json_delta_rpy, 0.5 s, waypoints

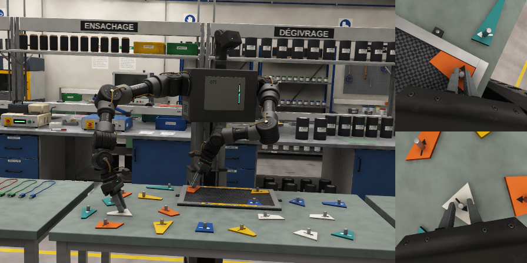R 480 -545 27, 16 37 -91, 91 -41 0, 28. L 201 -165 34, -4 -41 -91, -100 8 0, 12. Base. Camera 2172 -731 581, -95 28 -14, 28 96 4

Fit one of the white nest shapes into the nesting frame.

{"right": {"position": {"x": 0.2, "y": -0.3, "z": 5.5}, "rotation": {"roll": 0.3, "pitch": 0.1, "yaw": 0.0}, "grip": 0.00}, "left": {"position": {"x": -2.7, "y": -1.0, "z": 7.9}, "rotation": {"roll": 0.0, "pitch": -0.1, "yaw": 0.0}, "grip": 0.26}}
